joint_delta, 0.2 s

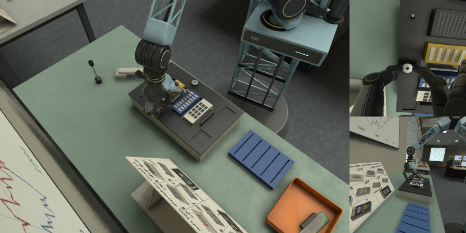R joints 49 39 36 104 -30 47 -165, 669 -245 104, 0 0 -100, -98 21 0, 21, tips 0 -24 176, 30 126 156, 0 21 179, -30 125 156. Torso joints 483. Base. Camera 1115 102 899, -46 -30 -84, -50 87 -3

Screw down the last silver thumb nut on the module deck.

R467485452502543485667485t500513495i500500500m500482493r500501499 B500500500
